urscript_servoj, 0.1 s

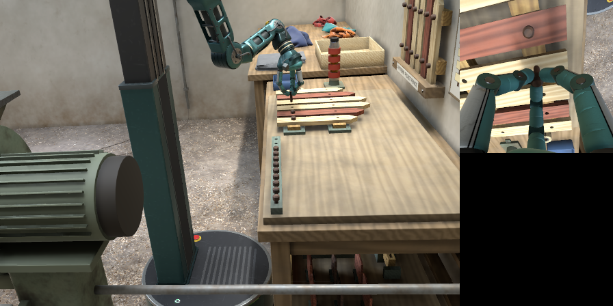R joints -53 13 92 -42 -104 -98, 362 252 890, 1 -1 -100, -76 65 -1, 11, tips 0 -12 151, 12 7 152, -13 8 152. Torso joints 772. Base. Camera 347 -1400 1401, -13 90 -42, 99 11 -9
servoj([-0.9236, 0.2356, 1.6105, -0.7354, -1.8170, -1.7065])
rq_move(236)
set_thumb([0.000, -0.012, 0.151])
set_index([0.012, 0.007, 0.152])
set_middle([-0.013, 0.008, 0.152])
set_torso([0.772])
set_base([0.000, 0.000, 0.0000])

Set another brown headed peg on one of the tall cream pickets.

servoj([-0.9399, 0.2706, 1.5329, -0.7206, -1.7826, -1.6711])
rq_move(215)
set_thumb([0.000, 0.012, 0.136])
set_index([-0.021, -0.011, 0.124])
set_middle([0.021, -0.011, 0.123])
set_base([0.000, 0.000, 0.0004])
